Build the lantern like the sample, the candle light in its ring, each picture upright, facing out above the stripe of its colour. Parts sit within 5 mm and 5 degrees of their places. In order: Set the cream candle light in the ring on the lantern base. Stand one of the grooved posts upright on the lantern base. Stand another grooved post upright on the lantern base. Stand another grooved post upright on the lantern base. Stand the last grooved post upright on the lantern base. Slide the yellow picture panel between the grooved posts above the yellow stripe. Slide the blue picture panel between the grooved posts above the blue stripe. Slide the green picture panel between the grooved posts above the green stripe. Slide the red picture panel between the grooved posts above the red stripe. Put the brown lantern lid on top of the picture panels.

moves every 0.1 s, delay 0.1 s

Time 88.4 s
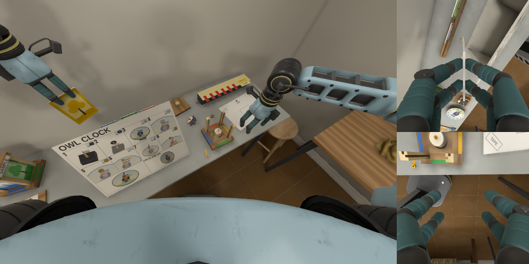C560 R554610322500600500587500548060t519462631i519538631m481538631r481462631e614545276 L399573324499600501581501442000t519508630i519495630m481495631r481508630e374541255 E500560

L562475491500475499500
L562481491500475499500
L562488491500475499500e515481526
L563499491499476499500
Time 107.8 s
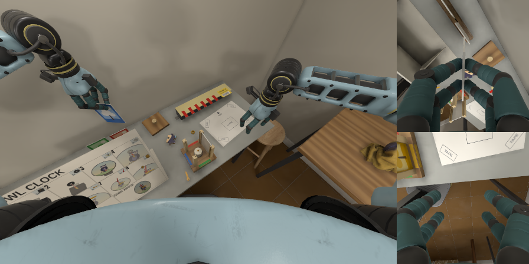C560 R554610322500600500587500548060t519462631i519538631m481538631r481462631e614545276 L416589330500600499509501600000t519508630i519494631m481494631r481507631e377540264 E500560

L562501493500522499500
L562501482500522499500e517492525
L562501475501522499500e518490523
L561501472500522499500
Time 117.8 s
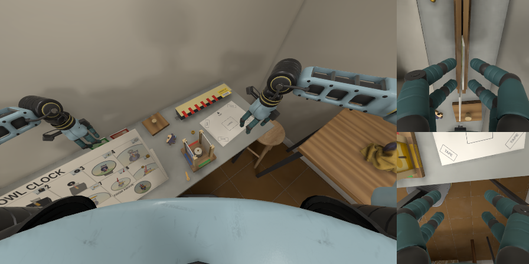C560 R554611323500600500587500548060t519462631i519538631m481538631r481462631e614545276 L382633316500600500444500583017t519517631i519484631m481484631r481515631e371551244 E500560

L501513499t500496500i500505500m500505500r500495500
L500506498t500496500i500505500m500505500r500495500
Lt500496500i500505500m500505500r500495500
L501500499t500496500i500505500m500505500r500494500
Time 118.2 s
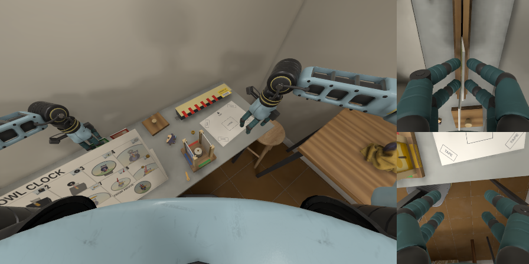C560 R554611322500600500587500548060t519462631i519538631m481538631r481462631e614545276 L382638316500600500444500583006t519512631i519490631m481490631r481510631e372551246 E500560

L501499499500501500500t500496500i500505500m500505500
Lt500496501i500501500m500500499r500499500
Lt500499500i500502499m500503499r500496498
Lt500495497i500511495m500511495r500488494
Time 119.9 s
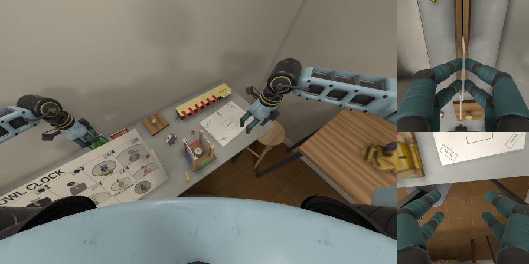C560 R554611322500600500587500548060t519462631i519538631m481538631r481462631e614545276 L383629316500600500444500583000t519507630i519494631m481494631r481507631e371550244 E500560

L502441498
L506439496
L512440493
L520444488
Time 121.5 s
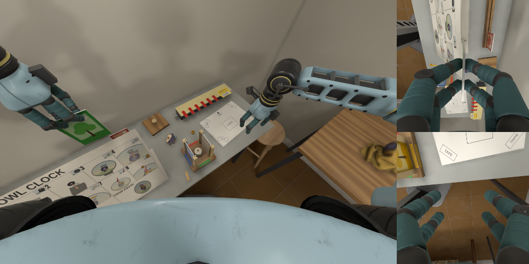C560 R554611323500600500587500548060t519462631i519538631m481538631r481462631e614545276 L423565297499600502445498584000t519507630i519494631m481494631r481507631e372543248 E500560

L562516501e515479544
L563520502e520482549
L563521502500501499500
L563521502
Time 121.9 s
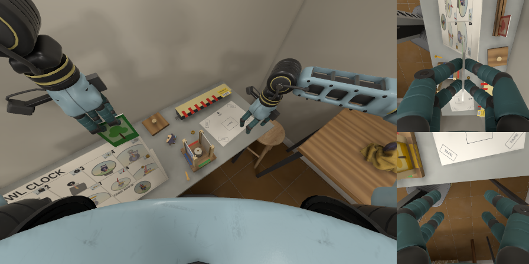C560 R554611323500600500587500548060t519462631i519538631m481538631r481462631e614545276 L444571298499600501446498584000t519507630i519494631m481494631r481507631e377536263 E500560

L563521502
L564521502
L564521501
L564521501e553492544
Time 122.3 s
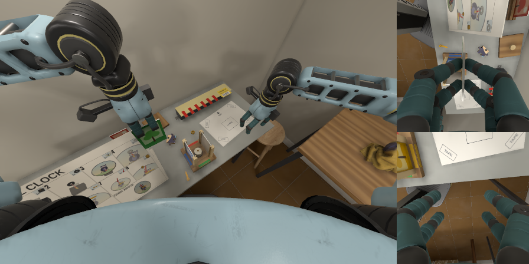C560 R554611322500600500587500548060t519462631i519538631m481538631r481462631e614545276 L466578299499600501446498584000t519507630i519494631m481494631r481507631e390532282 E500560

L563521501501501499500
L563521502
L561521502
L555525501
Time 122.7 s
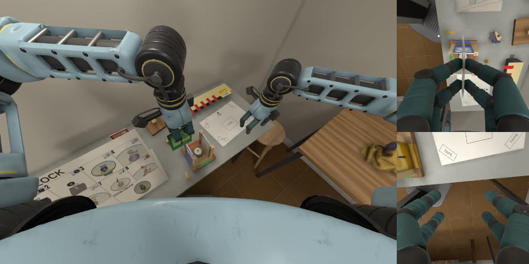C560 R554611322500600500587500548060t519462631i519538631m481538631r481462631e614545276 L487585300498600502447498585000t519507630i519494631m481494631r481507631e409529297 E500560

L547528501
L534530500
L521528499
L510523499
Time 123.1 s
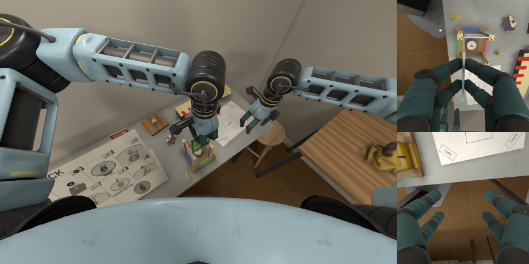C560 R554611322500600500587500548060t519462631i519538631m481538631r481462631e614545276 L503595300498600502447498585000t519507630i519494631m481494631r481507631e426532303 E500560

L503516499
L500509499
hold
hold
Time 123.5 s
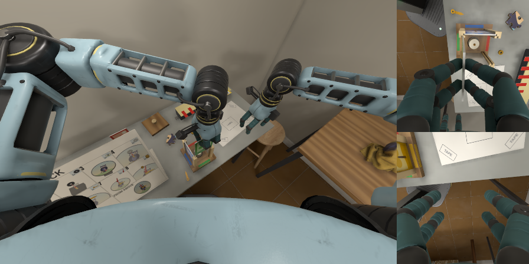C560 R554611322500600500587500548060t519462631i519538631m481538631r481462631e614545276 L505600300499600502447498585000t519507630i519494631m481494631r481507631e429535304 E500560

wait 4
L498500499
hold
L498500498
hold
hold
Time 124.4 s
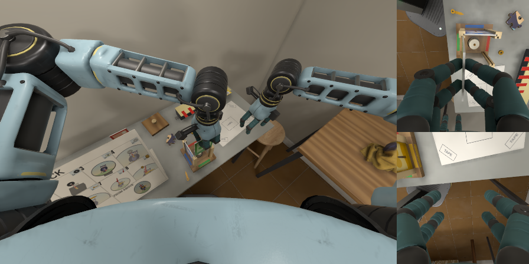C560 R554611322500600500587500548060t519462631i519538631m481538631r481462631e614545276 L504601300499600502447498585000t519507630i519494631m481494631r481507631e429535304 E500560

hold
L499500499500499499500
L499501499500498499500
L499502499500498499500
L498502499500497499500
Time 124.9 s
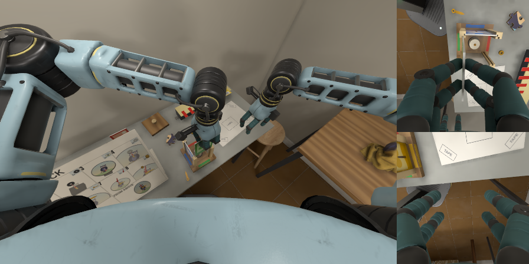C560 R554611322500600500587500548060t519462631i519538631m481538631r481462631e614545276 L504601300500600502446498584000t519507630i519494631m481494631r481507631e429536304 E500560

hold
hold
L499500499
hold
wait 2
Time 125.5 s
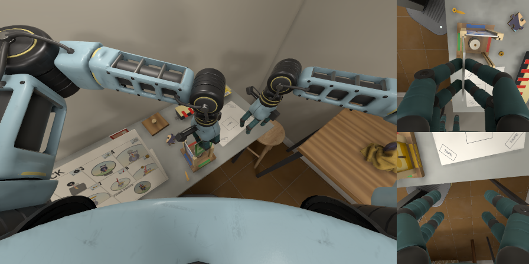C560 R554611322500600500587500548060t519462631i519538631m481538631r481462631e614545276 L504602300501600502444499583000t519507630i519494631m481494631r481507631e428536304 E500560

L499501500
L499502500
L499504499
L499506499
L499507498t500489495r500476486
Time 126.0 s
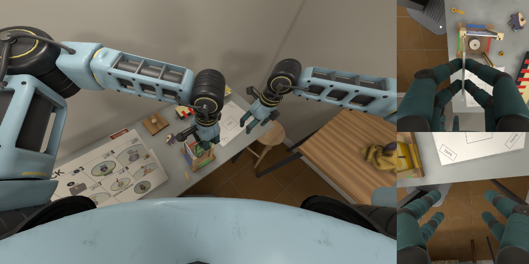C560 R554611322500600500587500548060t519462631i519538631m481538631r481462631e614545276 L504602300501600502444499583000t519507630i519494631m481494631r481507631e428536305 E500560

L499506499
L499504499
L499502499
hold
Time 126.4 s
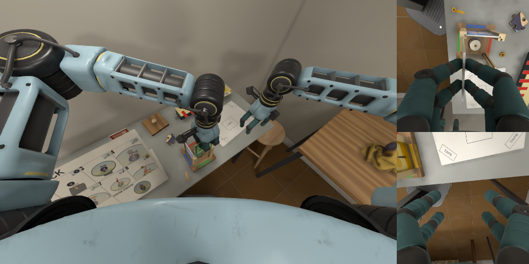C560 R554611322500600500587500548060t519462631i519538631m481538631r481462631e614545276 L504605300501600502444499583000t519508630i519494631m481494631r481507631e429537305 E500560

hold
hold
L499506499
L499514499500501500500
L499524499
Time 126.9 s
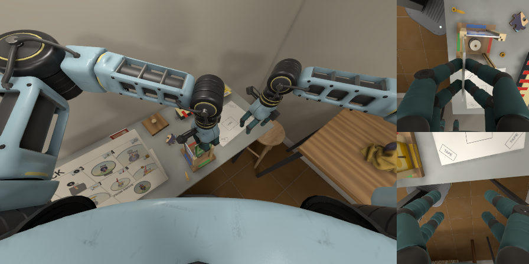C560 R554611322500600500587500548060t519462631i519538631m481538631r481462631e614545276 L504605300501600502444499583000t519508630i519494631m481494631r481507631e429538305 E500560

L498531499
L498536499500501499500
L499537499500502499500
L499537499
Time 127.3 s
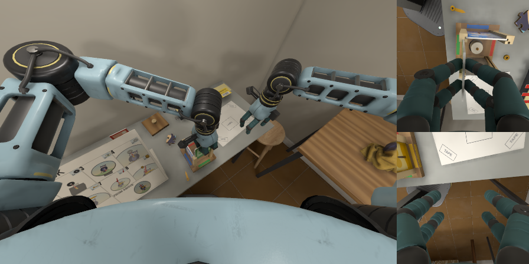C560 R554611322500600500587500548060t519462631i519538631m481538631r481462631e614545276 L504616300501600501445499584000t519508630i519494631m481494631r481507631e430543305 E500560

L499536499501501500500
L498531499501501500500
L499524499
L499516499
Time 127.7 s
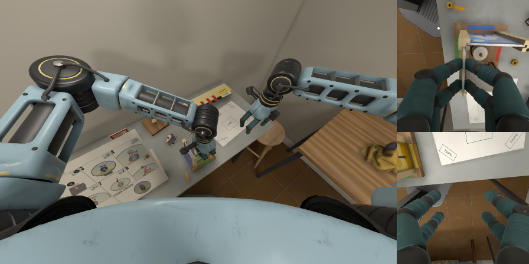C560 R554611322500600500587500548060t519462631i519538631m481538631r481462631e614545276 L504628300501600502446499584000t519508630i519494631m481494631r481507631e431549306 E500560

L499511499
hold
hold
hold
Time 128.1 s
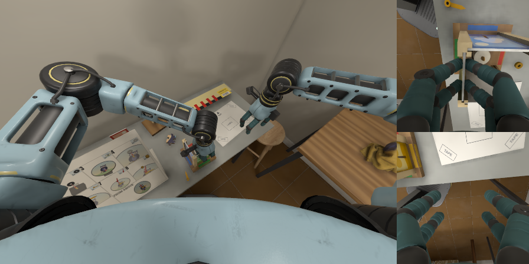C560 R554611322500600500587500548060t519462631i519538631m481538631r481462631e614545276 L504633301501600502447499585000t519508630i519494631m481494631r481507631e432552306 E500560

Lt500491496i500516491m500517491r500481490
L499498499t500497499i500506497m500506497r500493497
L499496499t500501500i500499500m500499500r500501500
L499492499t500503500i500497500m500497500r500503500
L499485499t500505500i500495500m500496500r500505500e499489501
L498477499t500518500i500481499m500482499r500519499
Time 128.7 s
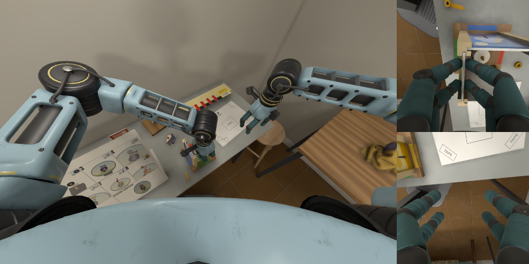C560 R554611322500600500587500548060t519462631i519538631m481538631r481462631e614545276 L504632301501600502447499585002t519510630i519492631m481491631r481509632e432551306 E500560

L497468499t500514501i500484500m500484500r500516500
L494461501
L486461506m500496500r500504499
L476466511
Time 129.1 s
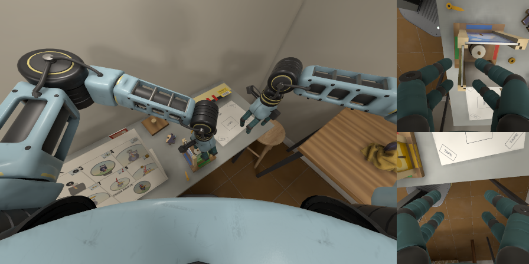C560 R554610322500600500587500548060t519462631i519538631m481538631r481462631e614545276 L503621301501600502447499585032t519524631i519476631m481476631r481524632e430544306 E500560

L463475517
L452483523
L445490526499499501500
L443493528
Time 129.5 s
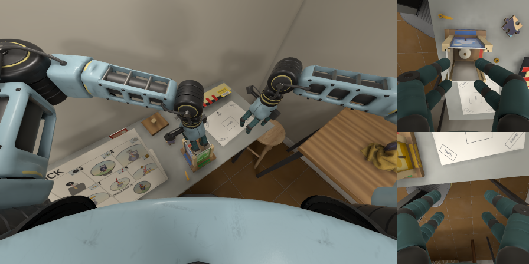C560 R554610322500600500587500548060t519462631i519538631m481538631r481462631e614545276 L493612307502600502447499585034t519525631i519475631m481475631r481525631e417540302 E500560

L442494528
L442494528500499501500e459498474
L442494528e463498473
L442493528500499501500e467498473
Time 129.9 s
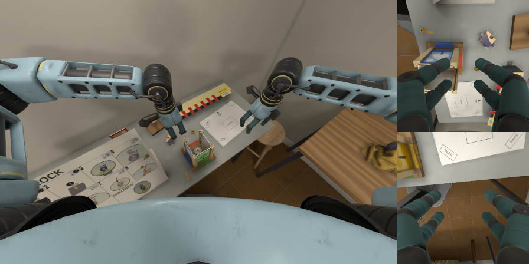C560 R554610322500600500587500548060t519462631i519538631m481538631r481462631e614545275 L473609317501600501446500584034t519525631i519475631m481475631r481525631e400540294 E500560

L442494529500499501500
L442494528
L441496526500499501500
L441498522
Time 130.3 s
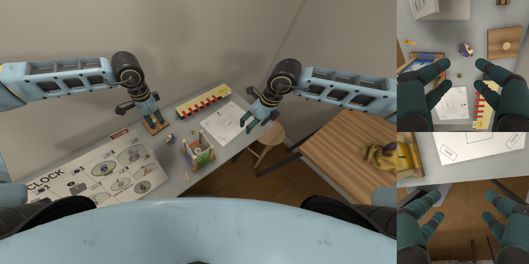C560 R554611322500600500587500548060t519462631i519538631m481538631r481462631e614545276 L453608327501600501445500584034t519525631i519475631m481475631r481525631e390540284 E500560

L441503514500499501500
L441508506
L440513498500499501500
L440517493
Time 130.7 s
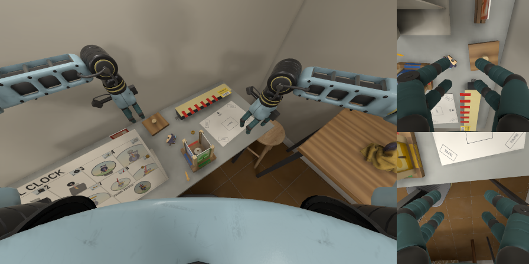C560 R554611322500600500587500548060t519462631i519538631m481538631r481462631e614545276 L433608333501600500445500583034t519525631i519475631m481475631r481525631e382543275 E500560

L442520490500499501500
L447521490
L456523491
L467523493
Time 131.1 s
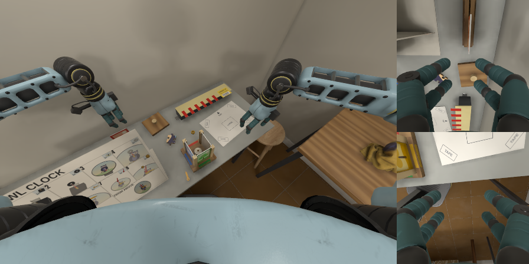C560 R554611322500600500587500548060t519462631i519538631m481538631r481462631e614545276 L412615331501600500444500583034t519525631i519475631m481475631r481525631e376546264 E500560

L480521495
L490516498
L497509499
L500503499
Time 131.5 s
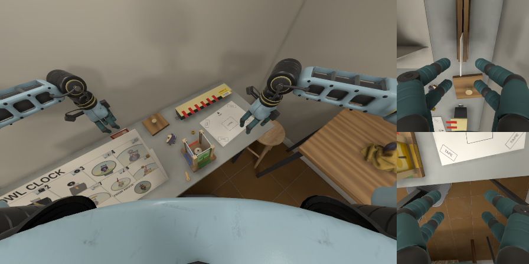C560 R554611322500600500587500548060t519462631i519538631m481538631r481462631e614545276 L403622330501600500444500583034t519525631i519475631m481475631r481525631e375548261 E500560

hold
hold
hold
hold
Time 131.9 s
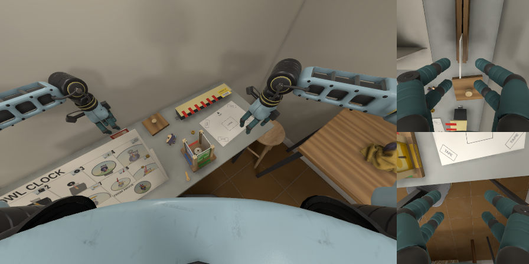C560 R554611322500600500587500548060t519462631i519538631m481538631r481462631e614545276 L403623330500600500444500583034t519525631i519475631m481475631r481525631e375549261 E500560

L502499500e501496504
hold
hold
hold
hold
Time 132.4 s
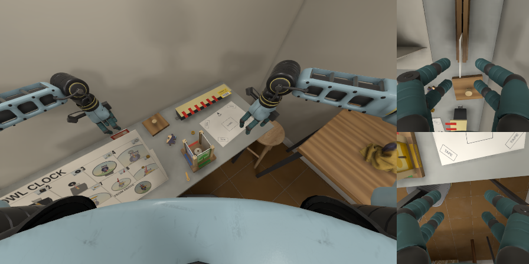C560 R554612322500600500587500548060t519462631i519538631m481538631r481462631e614545276 L403624330500600500444500583034t519525631i519475631m481475631r481525631e375549261 E500560

L501504497t500495500i500505500m500505500r500496500
L501510496
L501520495t500495500i500505500m500505500r500496500
L501526495t500495500i500505500m500506500r500496500
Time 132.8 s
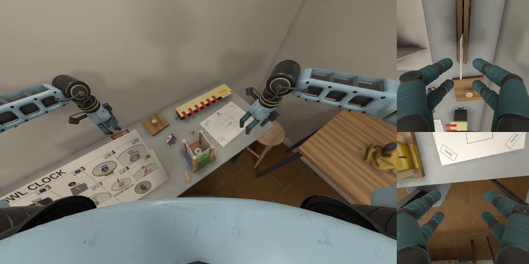C560 R554612322500600500587500548060t519462631i519538631m481538631r481462631e614545276 L403626329500600500444500583026t519521631i519479631m481479631r481522631e375549261 E500560

L501529496t500495500i500505500m500505500r500496500
L501527497t500495500i500505500m500505500r500496501
L501521498t500495500i500505500m500505500r500496501
L500514499t500495500i500505500m500505500r500496500
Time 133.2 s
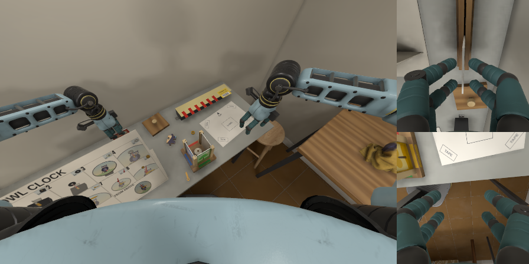C560 R554612322500600500587500548060t519462631i519538631m481538631r481462631e614545276 L404636328500600500444500583014t519515631i519484631m481485631r481518631e376551263 E500560

Lt500495500i500505500m500505500r500495500
Lt500495500i500505500m500505500r500494500
Lt500495500i500505500m500505500r500495500
L501499499t500495500i500505500m500506500r500495500
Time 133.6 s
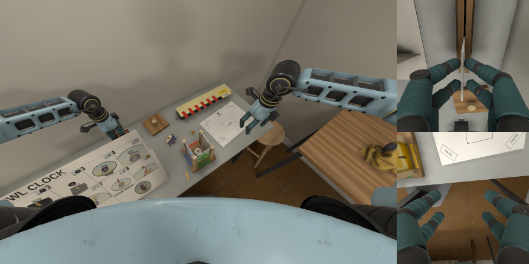C560 R554612322500600500587500548060t519462631i519538631m481538631r481462631e614545276 L404639328500600500444500583003t519509631i519490631m481490631r481512631e376552264 E500560

Lt500499500i500505500m500501500r500495500
Lt500500499i500499500r500495500
Lt500496498i500502499m500504498r500498499
Lt500491496i500511495m500513494r500491495
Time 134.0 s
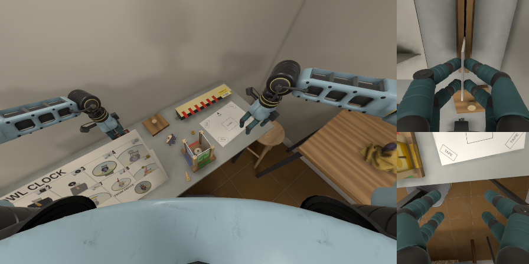C560 R554612322500600500587500548060t519462631i519538631m481538631r481462631e614545276 L404639328500600500444500583001t519508632i519491632m481491632r481508632e376552264 E500560

L500497499t500486494i500520490m500521490r500484491
L500493499t500484492i500524487m500525486r500480488
L500485499m500524487r500480489
L501478499i500522487m500523487
L503470499500502501500
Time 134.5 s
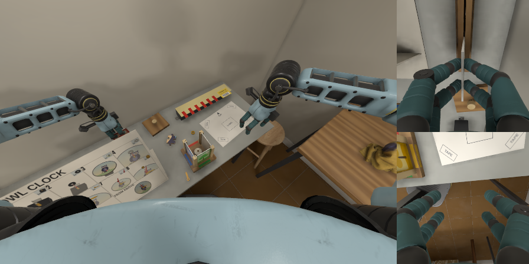C560 R554612322500600500587500548060t519462631i519538631m481538631r481462631e614545276 L404637328500600500444500583000t519506631i519493631m481493631r481507630e376551263 E500560

L506465500500506500500
L513465502500513500500
L520469504499519500500
Re499500500 L529475506499527500500e506491516
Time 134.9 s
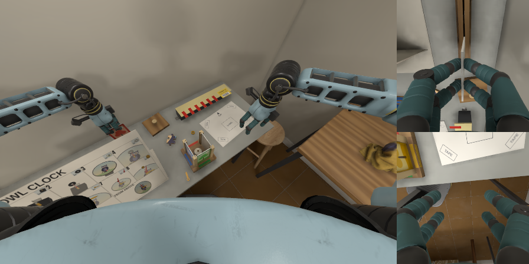C560 R554612322500600500587500548060t519462631i519538631m481538631r481462631e614545276 L405626329500600501449500586000t519506631i519493631m481493631r481507630e375549261 E500560

L535481507499533500500e509490521
L538485508500537500500
L539486508500538500500
L539486508500539500500
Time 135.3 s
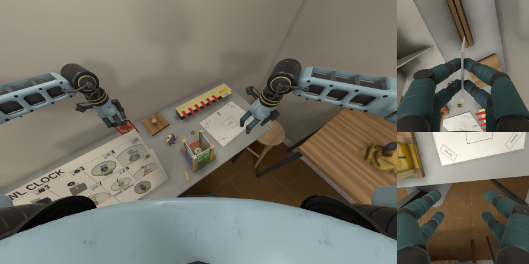C560 R554611322500600500587500548060t519462631i519538631m481538631r481462631e614544276 L416618331500600500484500599000t519506631i519493631m481493631r481507630e378546267 E500560

L539486508499538500500
L539487508499538500500
L539487508500538500500
L539487508500538499500
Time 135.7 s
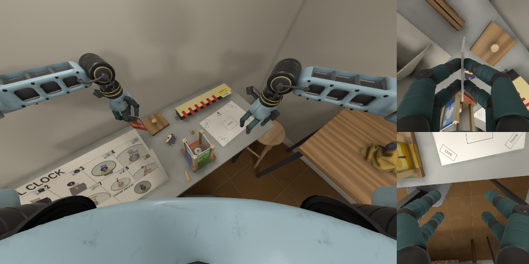C560 R554611322500600500587500548060t519462631i519538631m481538631r481462631e614544276 L430613335499600499530501595000t519506631i519493631m481493631r481507630e383544276 E500560

L538487507500538499500
L537487505500538500500e522491523
L537487503500537500500
L537487498500537500500
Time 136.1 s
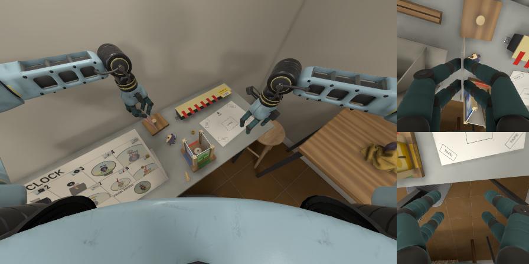C560 R554611322500600500587500548060t519462631i519538631m481538631r481462631e614544276 L443609337499600499570502571000t519506631i519493631m481493631r481507630e390541285 E500560

L537487494500537500500
L536487489500538500500
L536487486500538500500
L536487483500538500500
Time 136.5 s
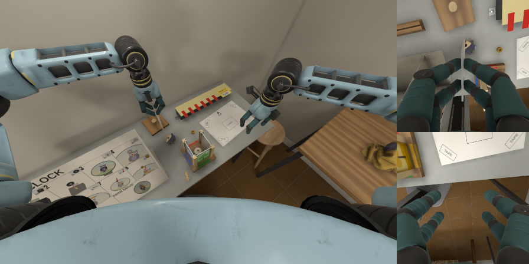C560 R554610322500600500587500548060t519462631i519538631m481538631r481462631e614544275 L456604336498600499594502533000t519506631i519493631m481493631r481507630e397539291 E500560

L536487483500538500500
L536487483500538500500
L536487483500538500500
L536487483500538500500e523492512
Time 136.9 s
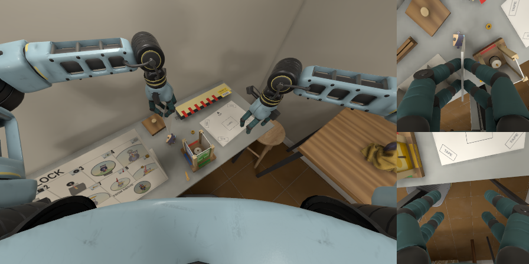C560 R554610322500600500587500548060t519462631i519538631m481538631r481462631e614544276 L469599331497600500599503487000t519506631i519493631m481493631r481507630e403537295 E500560

L536487483500538500500e525492512
L536487483500538500500e525492511
L535488483500537500500
L531494484500533500500
